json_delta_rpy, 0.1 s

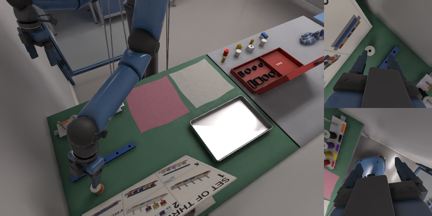R 344 -228 1022, 25 0 -97, 0 -100 0, 94. L 656 186 926, 37 -5 -93, -13 -99 1, 60. Base. Camera 661 440 1530, -49 -19 -85, -40 92 2

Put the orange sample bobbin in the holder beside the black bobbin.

{"left": {"position": {"x": 4.7, "y": 6.3, "z": -3.2}, "rotation": {"roll": -0.1, "pitch": -0.4, "yaw": 0.0}}}
